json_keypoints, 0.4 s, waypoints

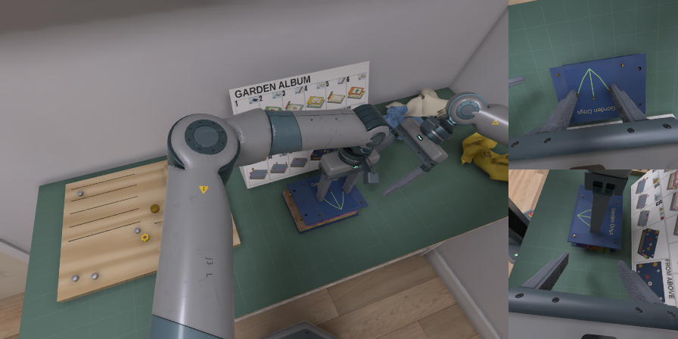R 518 -328 884, 0 57 -82, 100 0 0, 104. L 513 -196 868, -1 0 -100, 1 100 0, 72. Base. Camera 223 143 1522, 54 -19 -82, -32 -95 1
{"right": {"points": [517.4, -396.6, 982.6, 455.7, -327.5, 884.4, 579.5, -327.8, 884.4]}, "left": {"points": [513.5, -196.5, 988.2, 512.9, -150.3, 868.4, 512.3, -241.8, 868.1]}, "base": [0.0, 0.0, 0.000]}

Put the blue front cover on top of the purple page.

{"right": {"points": [517.2, -396.8, 982.4, 455.6, -327.7, 884.2, 579.4, -328.0, 884.2]}, "left": {"points": [514.7, -186.6, 979.6, 513.8, -148.3, 859.9, 513.3, -223.2, 859.4]}}
